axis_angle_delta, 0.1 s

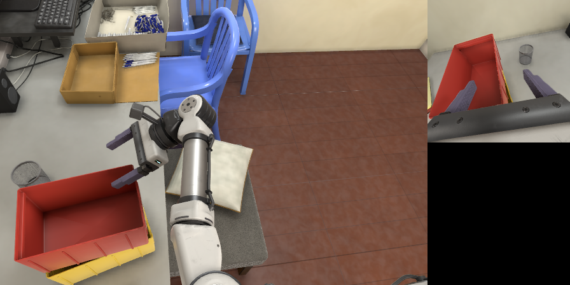R 892 14 1030, 57 63 -53, 73 -68 -4, 96. Camera 572 226 1636, 22 -52 -82, -87 -49 8

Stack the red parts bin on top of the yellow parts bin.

position: -1.6 -1.7 2.9; rotation: 0.02 0.77 0.63 0.2; gripper: 11.0
